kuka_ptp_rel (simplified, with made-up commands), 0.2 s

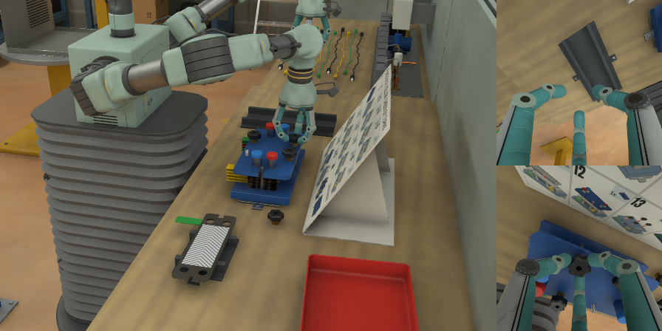R joints 115 23 -107 90 -96 100 -53, 513 -95 106, -3 3 -100, -11 -99 -3, 27, tips 0 -22 146, 18 11 145, -19 11 146. L joints 127 41 -103 86 -110 130 -92, 492 266 237, 0 0 -100, 0 -100 0, 44, tips 0 30 147, 26 -15 146, -26 -15 146. Torso joints 248. Base. Camera 684 -1395 692, -19 87 -46, 97 22 1

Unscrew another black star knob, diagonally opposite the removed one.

R: PTP_REL {A1 0.44, A2 -0.36, A3 -0.70, A4 -0.11, A5 0.43, A6 -0.26, A7 -24.40}
R: GRIP(12.3)
L: GRIP(44.0)
